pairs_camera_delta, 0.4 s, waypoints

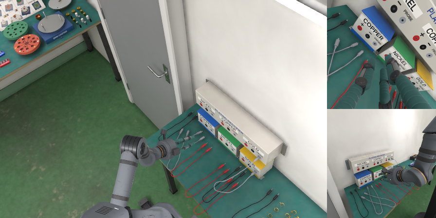R 145 164 1859, 76 -22 61, 25 -77 -59, 25. Base. Camera 2564, -14 -58 -80

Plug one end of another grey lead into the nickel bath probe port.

position x=+41 y=-2 z=+135 rotation rx=+0.1 ry=+2.4 rz=+3.5 | base forward=+0 left=+0 turn_left=+0.0
